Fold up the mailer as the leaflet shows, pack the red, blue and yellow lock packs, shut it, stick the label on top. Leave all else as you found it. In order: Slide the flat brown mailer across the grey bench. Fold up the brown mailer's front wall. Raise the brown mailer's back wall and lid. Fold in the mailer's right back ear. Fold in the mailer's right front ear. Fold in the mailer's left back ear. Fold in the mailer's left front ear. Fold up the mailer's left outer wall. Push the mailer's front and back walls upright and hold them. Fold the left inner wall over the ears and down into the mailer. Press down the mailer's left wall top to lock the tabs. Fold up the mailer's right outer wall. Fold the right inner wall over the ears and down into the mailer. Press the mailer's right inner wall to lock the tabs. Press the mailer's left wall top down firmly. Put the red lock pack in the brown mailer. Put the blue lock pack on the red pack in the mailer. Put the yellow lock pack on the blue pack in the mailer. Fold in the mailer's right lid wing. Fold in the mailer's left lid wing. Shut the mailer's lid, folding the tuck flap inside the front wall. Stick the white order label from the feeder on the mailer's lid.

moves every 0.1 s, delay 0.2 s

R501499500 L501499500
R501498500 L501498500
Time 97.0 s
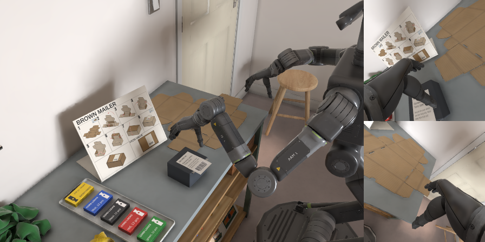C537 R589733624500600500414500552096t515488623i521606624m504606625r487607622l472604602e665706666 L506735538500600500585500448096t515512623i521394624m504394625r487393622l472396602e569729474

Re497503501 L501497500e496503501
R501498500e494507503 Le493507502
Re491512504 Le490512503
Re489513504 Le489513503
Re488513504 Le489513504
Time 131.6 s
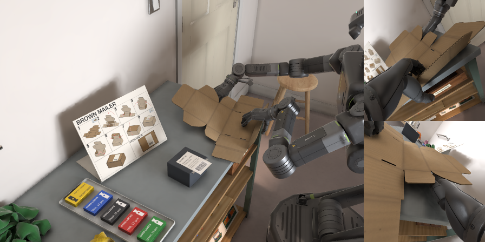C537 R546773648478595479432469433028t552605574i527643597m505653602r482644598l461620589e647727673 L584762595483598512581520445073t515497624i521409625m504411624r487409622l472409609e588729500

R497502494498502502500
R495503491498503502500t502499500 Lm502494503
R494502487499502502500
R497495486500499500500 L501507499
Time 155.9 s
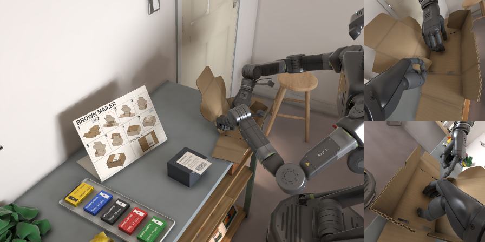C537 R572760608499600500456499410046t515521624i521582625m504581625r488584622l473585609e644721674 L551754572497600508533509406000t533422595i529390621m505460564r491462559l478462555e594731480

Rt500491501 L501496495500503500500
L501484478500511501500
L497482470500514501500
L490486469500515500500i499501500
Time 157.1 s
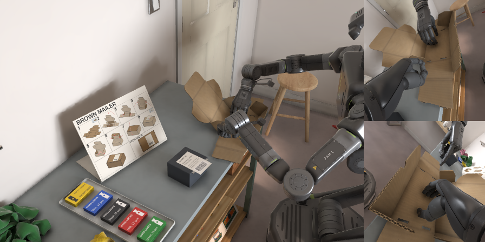C537 R572760608499600500456500410046t515521624i521582625m504582625r488584622l473585609e644721674 L554749549500600503518503402000t533422595i529390621m505460564r491462559l478462555e600724461

L548502466499496500500
L539502474
L521501487500499499500
L506500498
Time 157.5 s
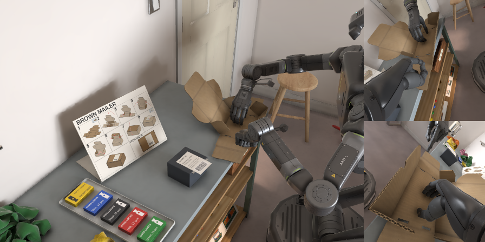C537 R572760608499600500456500410046t515521624i521582625m504582625r488584622l473585609e644721674 L572750535499600500524500403000t533422595i529390621m505460564r491462559l478462555e614717443

hold
hold
hold
hold
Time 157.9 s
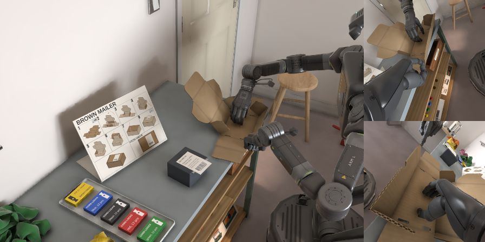C537 R572760608499600500456500410046t515521624i521582625m504582625r488584622l473585609e644721674 L575751533500600500524500403000t533422595i529390621m505460564r491462559l478462555e615717442

L500500501
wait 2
L506507510500501500500
L511514519501503500500
L508514523501504500500
L498507519501504501500
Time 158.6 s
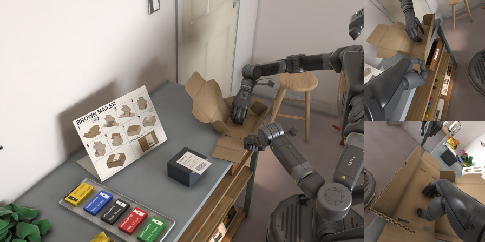C537 R572760608499600500456500410046t515521624i521582625m504582625r488584622l473585609e644721674 L577753536500600501523501403000t533422595i529390621m505460564r491462559l478462555e614719444

L486499515501505501500
L478492512500507500500
L476489513500509500500
L477489516500511500500
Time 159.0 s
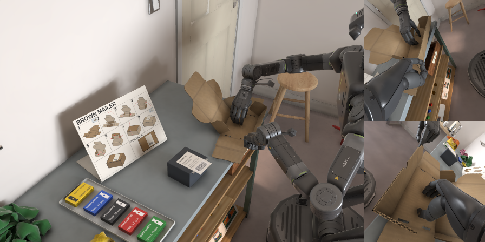C537 R572760608499600500456500410046t515521624i521582625m504582625r488584622l473585609e644721674 L574755541500600502517502402000t533422595i529390622m505460564r491462559l478462555e609723451

L480490520500511500500
L482491524500511500500
L487494528500511500500i500497499
L492497530500512500500
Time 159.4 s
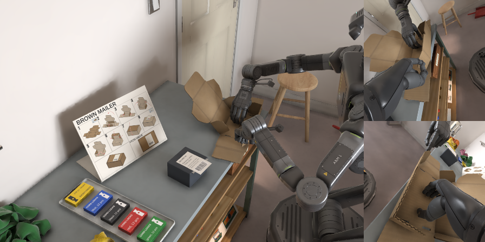C537 R572760608499600500456500410046t515521624i521582625m504582625r488584622l473585609e644721674 L565751549500600502501502400000t533422595i529393622m505460564r491462559l478462555e600725461

L498501530500512501500i500496498
L503505530500512501500
L509509527500511500500i500496498
L514511524500509500500
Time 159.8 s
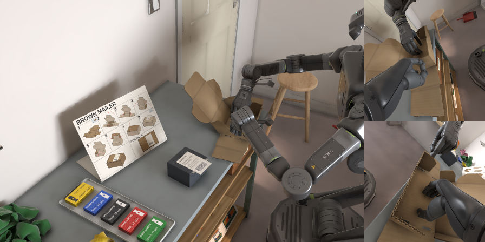C537 R572760608499600500456500410046t515521624i521582625m504582625r488584622l473585609e644721674 L563751560500600502485502401000t533422595i529391622m505460564r491462559l478462555e594726473

L520512517500506500500
L521510511
L505501501
L486491492500498500500
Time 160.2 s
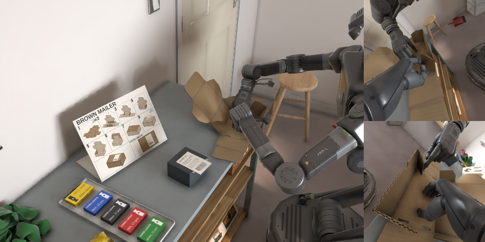C537 R572760608499600500456500410046t515521624i521582625m504582625r488584622l473585609e644721674 L569756567501600501476502403000t533422595i528389620m505460564r491462559l478462555e593729478

L478485481500493500500
L483486472500489500500
L492489467500486500500i500502501
L501491464501485500500e518491459
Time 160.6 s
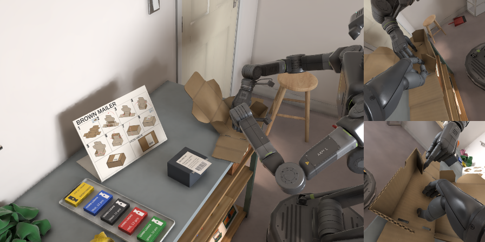C537 R572760608499600500456500410046t515521624i521582625m504582625r488584622l473585609e644721674 L564752562501600501481502402000t533422595i529388620m505460564r491462559l478462555e593726474

L516490462507486500500
L527488462514488501500
L531492467518489502500
L527499475517488502500
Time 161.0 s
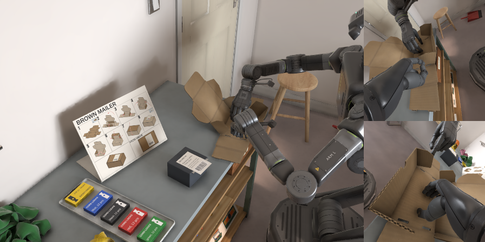C537 R572760608499600500456500410046t515521624i521582625m504582625r488584622l473585609e644721674 L566748548500600508500508400000t533422595i529390621m505460564r491462559l478462555e605723455

L520507484515486503500
L515513490514485504500
L512517494513484505500
L512518494513484505500
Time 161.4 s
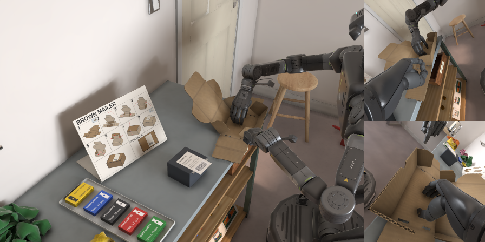C537 R572760608499600500456500410046t515521624i521582625m504582625r488584622l473585609e644722674 L575749540493596529516530406000t533422595i529390621m505460564r491462559l478462555e624717438

L512518495513484506500
L512518495513484506500
L513517496514484505500
L513517495513484505500
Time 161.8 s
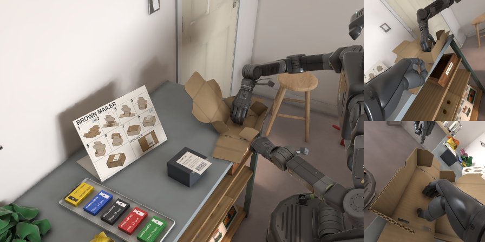C537 R572760608499600500456500410046t515521624i521582625m504582625r488584622l473585609e644722674 L579755538478588542533547418000t533422595i529390621m505460564r491462559l478462555e637714431

L512518494513484505500
L511518494512484505500
L508513497507489503500
hold
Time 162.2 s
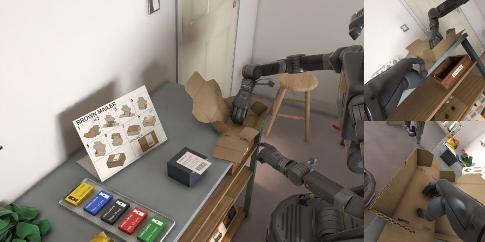C537 R572760608499600500456500410046t515521624i521582625m504582625r488584622l473585609e644722674 L584762535461576552546565439000t533422595i529390621m505460564r491462559l478462555e660727436

L499501501500499501500
L499500501500500500500
hold
Lt500501502
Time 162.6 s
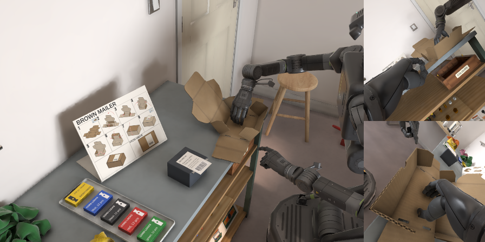C537 R572760608499600500456500410047t515520624i521582625m504582625r488584622l473585609e644722674 L585764535457574552547567443000t533422595i529390621m505460564r491462559l478462555e665730438

Lt499515515i498501501m500502511r500502505l500501501
Lt494544530i495503502m500490540r499501528l501504515
Lt487571528i493504503m499459557r498480555l500493541
Lt486571513m499435545r497444555l494459551
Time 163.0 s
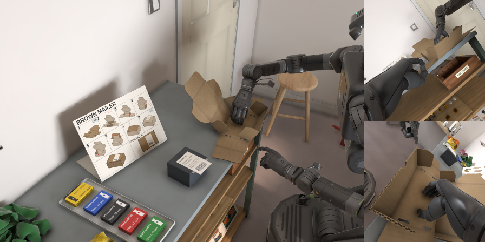C537 R572760608499600500456500410047t515520624i521582625m504582625r488584622l473585609e644722674 L585764535457574552547567443000t532438611i526391622m505462580r490465568l478465559e665730438

Lt488548499m499445519r498432532l494434532
Lt493524495m499473502l495443505
Lm500490499l498471494
Lm500496500r500493498l500489495
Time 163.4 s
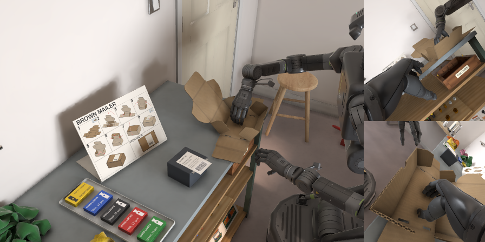C537 R572760608499600500456500410048t515520624i521582625m504582625r488584622l473585609e644722674 L585764535457574552547567443095t517506625i521394624m504400626r488406624l473414609e665730438

Lt500501500
hold
hold
L497513508503494504500
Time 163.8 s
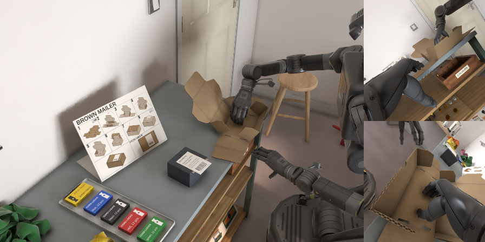C537 R572760608499600500456500410048t515519624i521582625m504582625r488584622l473585609e644722674 L585764535457574552547567443096t515513623i521394624m504394625r488393622l472395602e665730438

L496527516507487508500
L495536522509483510500
L494534523509484510500
L488530524507487508500
